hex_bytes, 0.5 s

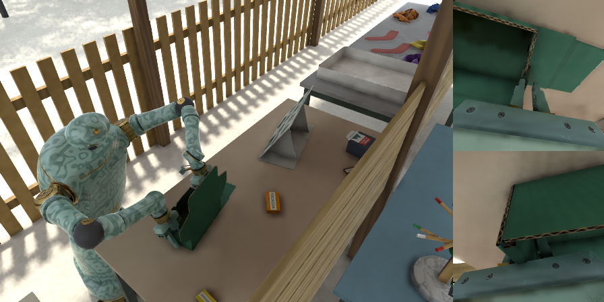R -230 1155 795, 37 90 -24, 46 5 89, 28. L -109 1103 1013, 25 96 -14, 46 1 89, 16. Base. Camera 1178, -2 65 76, 100 3 0

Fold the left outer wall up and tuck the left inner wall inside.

7FC7FF7F6808804801CBE7FC7F16B77F6987809DAC800800800
